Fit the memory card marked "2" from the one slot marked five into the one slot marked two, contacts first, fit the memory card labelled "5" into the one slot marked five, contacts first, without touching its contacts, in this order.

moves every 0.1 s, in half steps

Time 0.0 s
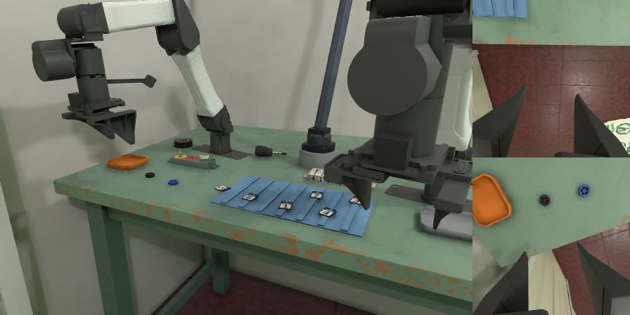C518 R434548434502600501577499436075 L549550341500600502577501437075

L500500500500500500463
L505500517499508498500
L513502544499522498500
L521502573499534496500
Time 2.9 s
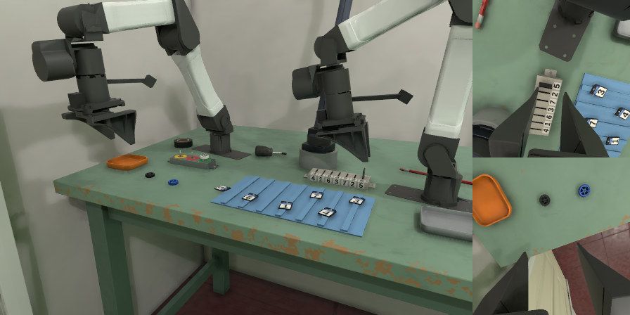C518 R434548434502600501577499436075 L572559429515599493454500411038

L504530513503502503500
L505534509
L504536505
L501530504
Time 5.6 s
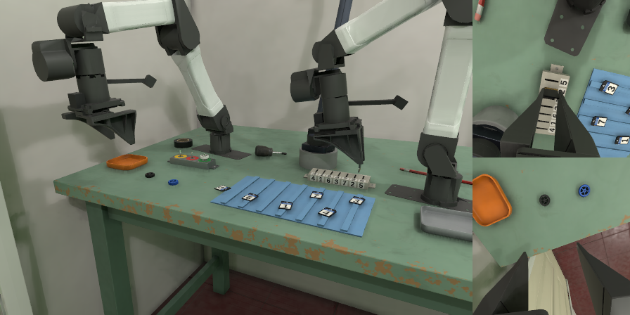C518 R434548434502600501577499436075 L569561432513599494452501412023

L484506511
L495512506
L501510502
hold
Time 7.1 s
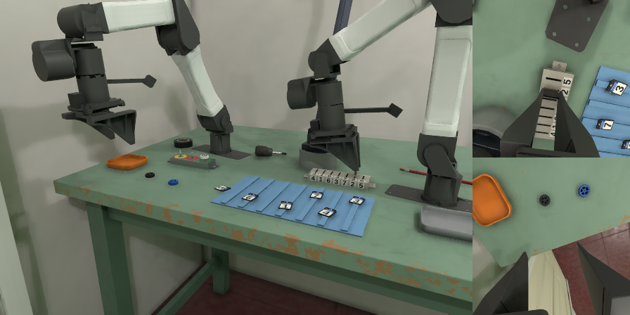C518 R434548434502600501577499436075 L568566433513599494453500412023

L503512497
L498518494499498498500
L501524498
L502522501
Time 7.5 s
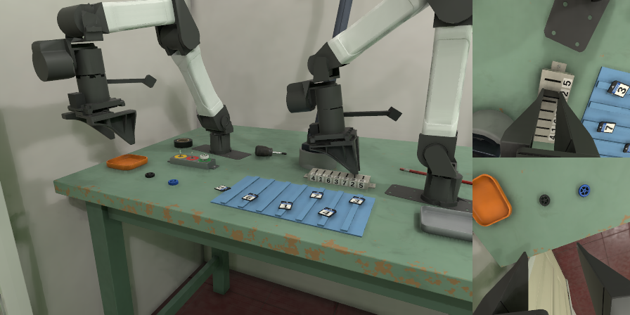C518 R434548434502600501577499436075 L568568433513599493453500412023

L502512501
L504508499
L502506499
hold
hold
L502508501500500500512
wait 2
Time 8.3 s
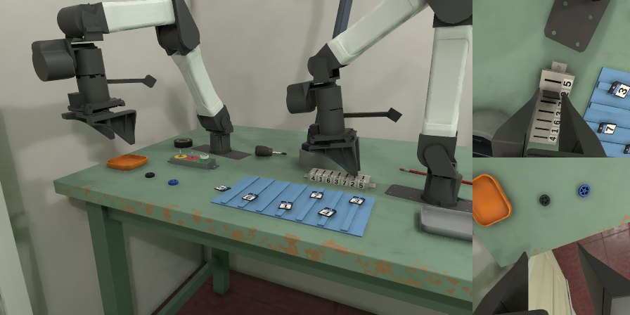C518 R434548434502600501577499436075 L568569433513599493453500412035

hold
R514502498500490500477 L500490500
R538504495500474500500 L500464500
R562506492499456502500 L497442497499506502500
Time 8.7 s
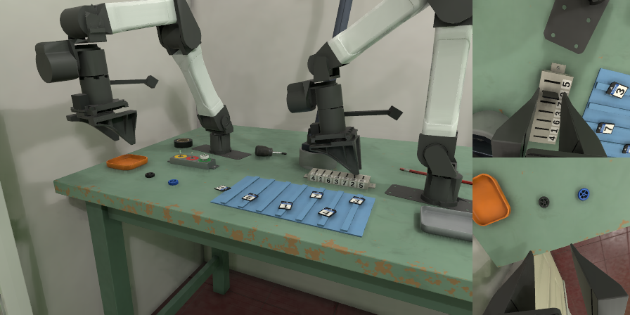C518 R437549434502600501582499442052 L569566432514599493453500412035

R576506488499444502500 L493436490494520508500
R580508487499438502500 L491440478489532512481
R580510487498438501500 L491446469484540515500
R582512489498438501500 L489448464482544518500
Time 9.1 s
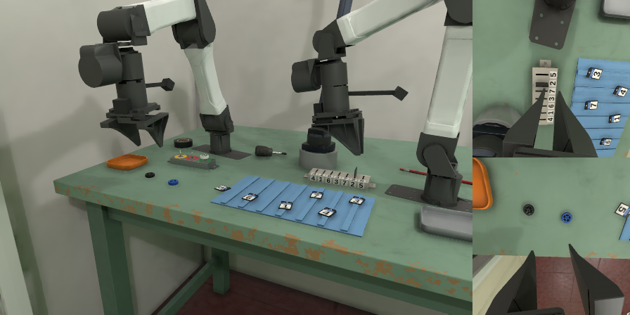C518 R453551431501600501598499479052 L567555428505599484438491422016

R583514490499438502500 L487450464480546518500
R586514489499436502500 L487450462480548518500
R586512487498436501500 L489452462480548516500
R585512486498436501500 L492456465482542516500
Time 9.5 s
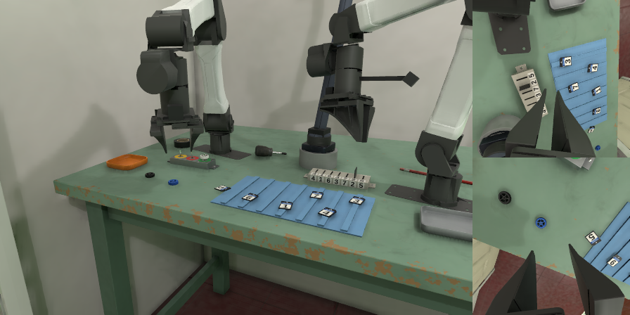C518 R470554429501600501598499522052 L565545421487595472419473448016

R585510484499436502500 L494466473485534513500
R579516485499440502500 L497478482490522507500
R575526486498444501500 L499490490
R554540493500458500500
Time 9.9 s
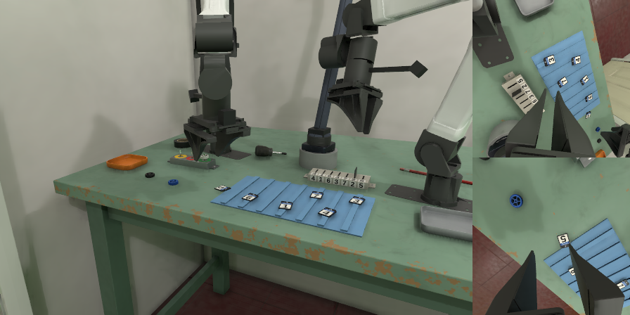C518 R487557425500600500581500559052 L564540418476592469414465464016

R527550498 L503498497498502501500
R509546502502492501500 L503498497
R501528502
hold
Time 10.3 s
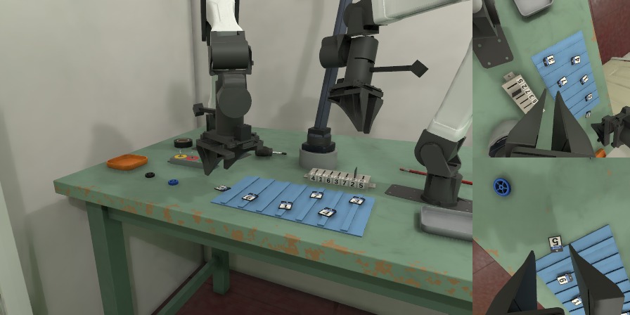C518 R490565425500600500575500566052 L564540418476592469414465464016

hold
R502510501497500497484
R502518499493502492500
R506524500490502488500
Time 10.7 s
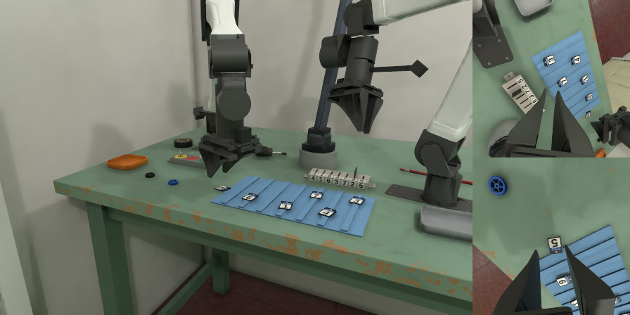C518 R491567425503600499575499566036 L564540418476592469413465464016

R508524498488502487500
R508520498490500486500
R506516498493500490500
R504508499
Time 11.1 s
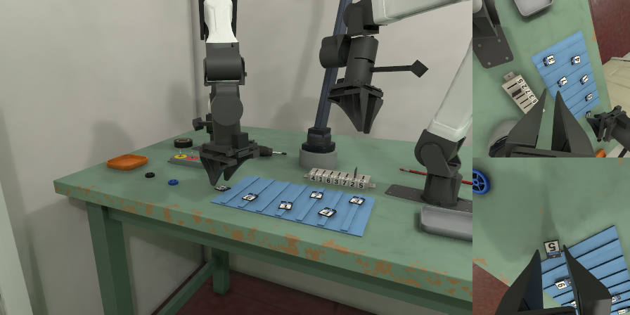C518 R492571425510599493576497565036 L564540418476592469413465464016

hold
R500498500498500499500
hold
hold
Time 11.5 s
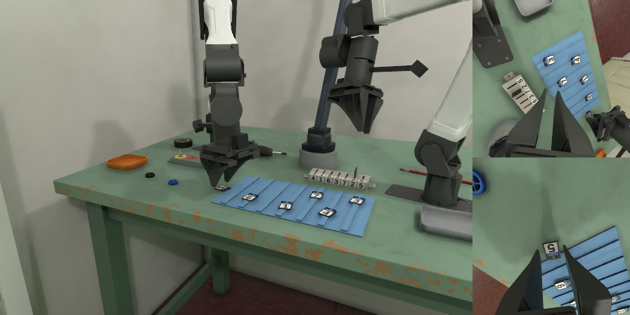C518 R492572425511599492576497565036 L564540418476592469413465464016

R504504499499500498496
R506510498
R503514497498502499500
R504516499
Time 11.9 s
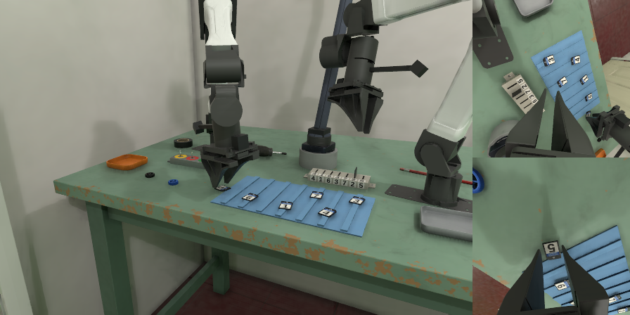C518 R493573425511599491576497565032 L564540418476592469413465464016

R506514500
R506510500
R504508501
hold
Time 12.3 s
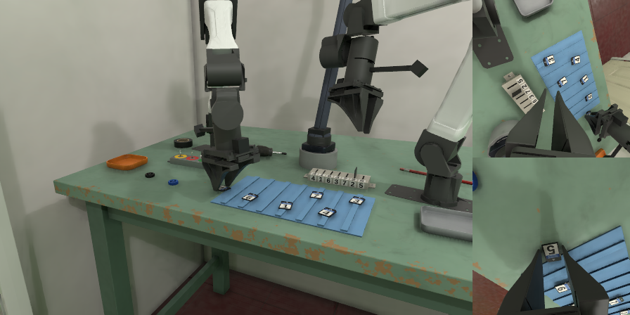C518 R493574424511599490576498565032 L564540418476592469413465464016

R502506501502500499488
hold
hold
R502504501501500498493
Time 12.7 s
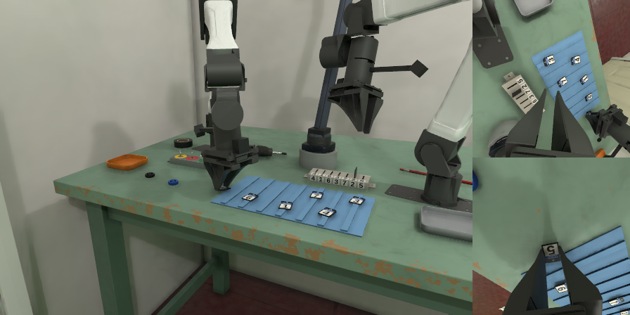C518 R493574424511599490576498565023 L564540418476592469413465464016

hold
R505506503
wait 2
R504474501 L499500498498504501500
R511446501503504497500 L496500499497508503500
R526440497511518488500 L496500499495510506500
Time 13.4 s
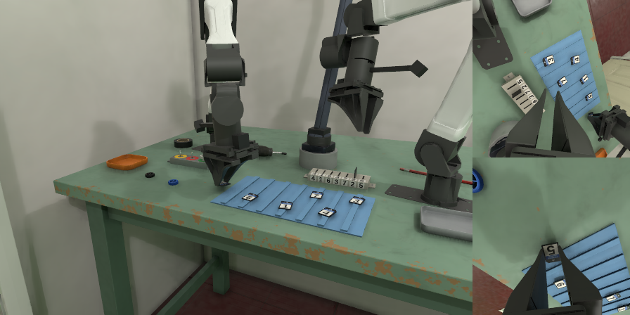C518 R494570425512599492577496564023 L564540418475591469413464466016

R542456494520530482500 L496498499495512506500
R552470493527540478500 L496498501495512506500
R557480494531546476500 L494498502495512506500
R558484493533546476500 L494498502495512504500
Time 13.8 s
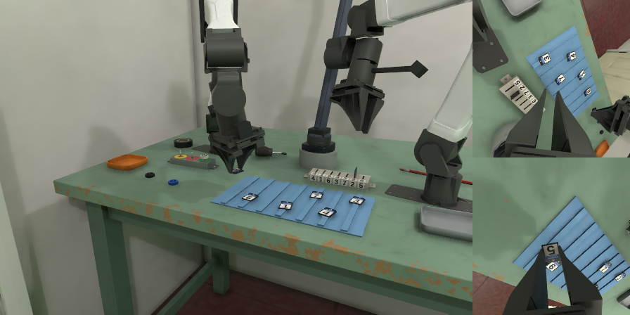C518 R502563423525597503588476541023 L563540418469590468412460474016

R560484493533546476500 L494498500495512504500
R560482493532546474500 L496500501495512506500
R558480493532546474500 L496500501495512506500
R560480491532548474500 L494498502495514506500
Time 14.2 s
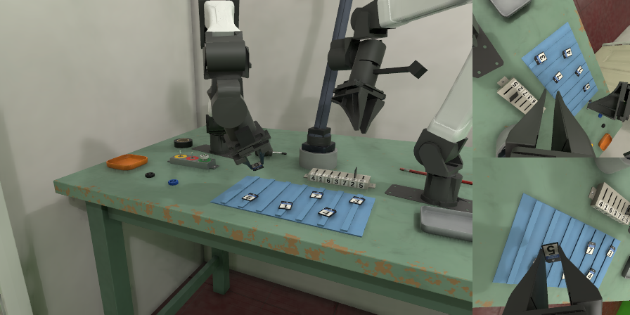C518 R514559422544589512589456505023 L562540418464588467411457482016

R562482490533546476500 L494498502495514506500
R563484494533544476500 L494498502493512506500
R563484494534546475500 L494498502493512506500
R563482494532546474500 L494498502495512506500
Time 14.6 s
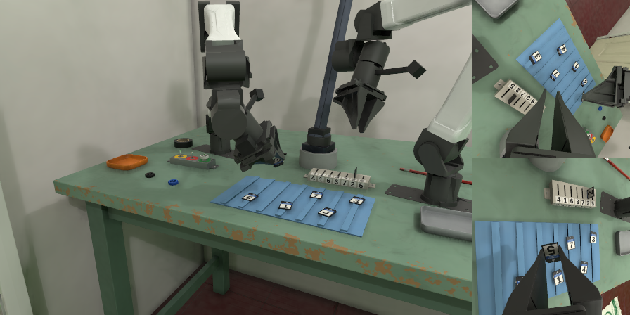C518 R527556420562577514576445467023 L561539419459585467412454491016

R562480492532544474500 L494498502495512504500
R562478492532544474500 L494498502495512504500
R562476492532544474500 L496498501495512506500
R558476493530544475500 L498498501495512506500
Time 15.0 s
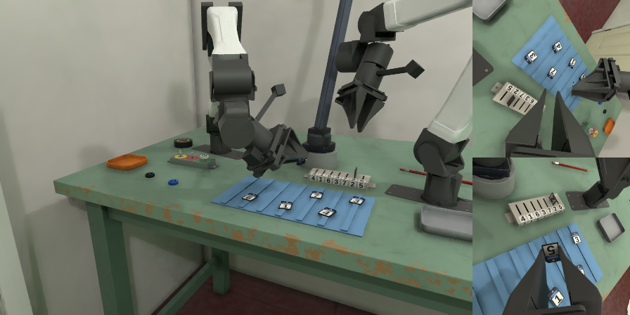C518 R539553418578563507551445434023 L560539419454583468413451499016

R556476492530546475500 L497498503495512506500
R557474494530546475500 L497498503495514506500
R557474494530542475500 L497500503495512506500
R546480495525534480500 L496500501495510504500
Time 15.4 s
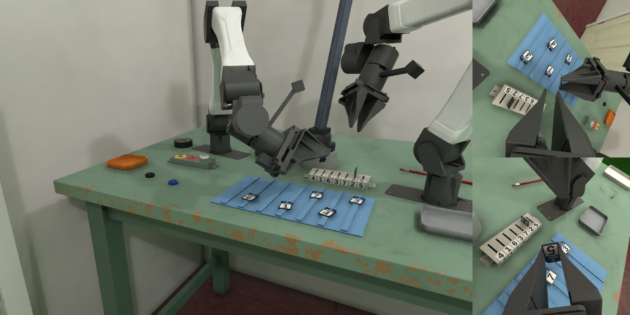C518 R550549416587549492518455412023 L560539419449580470414449508016

R532484497518526484500 L496500501497508503500
R516490499508516491500
hold
R502496501
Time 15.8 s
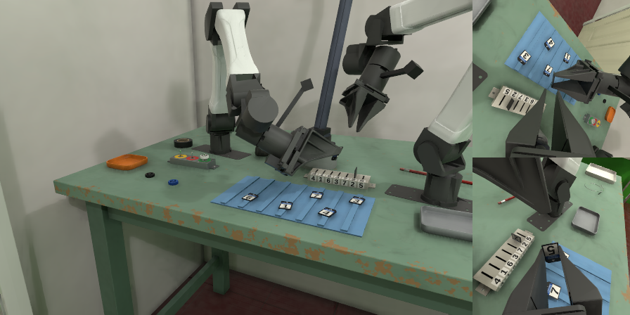C518 R554547415589544485503462408023 L559539420447580470415448511016

R502496501500500500500
hold
L496500501
L491508496501500502500
L483516492501500504500
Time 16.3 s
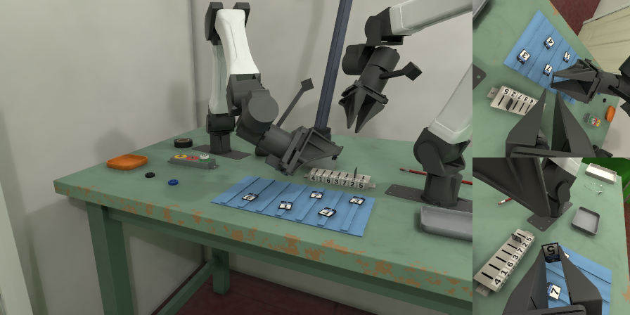C518 R554547415589544485503462407023 L558540419447579470415448511016

L478524488504498505500
L474526491506498507500
L479524492
L484518494503500503500
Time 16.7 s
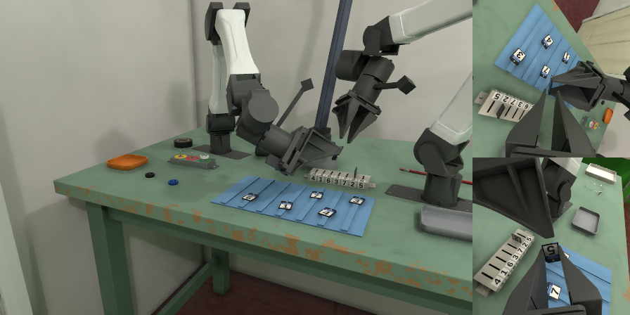C518 R554547415589544485503462407023 L554544418445579472417445508016

L491510496
hold
hold
hold
L499508498502500499497
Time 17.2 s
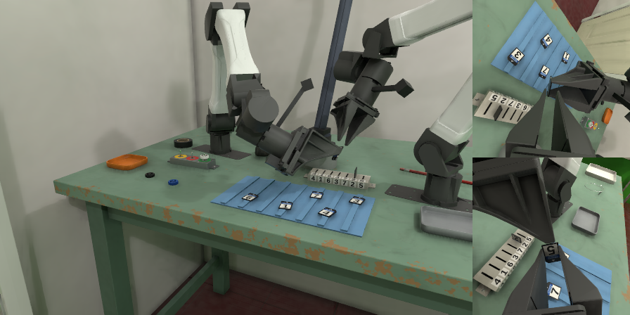C518 R554547415589544485503462407023 L553545417445579473417444508015

L498512494
L494516493501500498500
L492516494
L491514496
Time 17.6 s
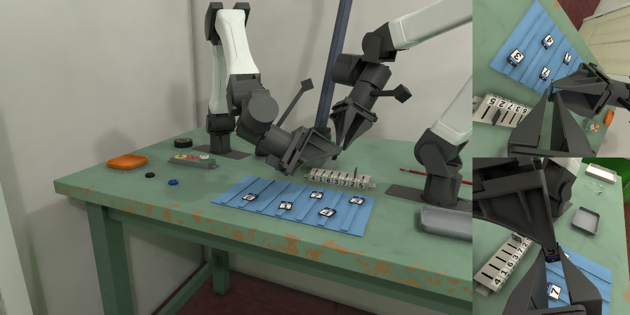C518 R554547415589544485503462407023 L552548416445579473417445508013

L493512498
L496508499
hold
hold
L502504499499498498496
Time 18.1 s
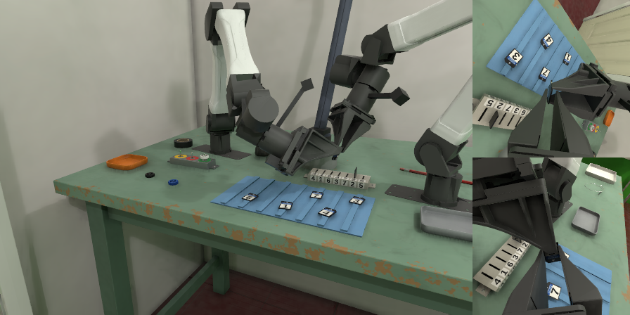C518 R554547415589544485503462407023 L551549416445579473417445508013

L504504499498498501487
L503502497
R500496500500500500519
hold
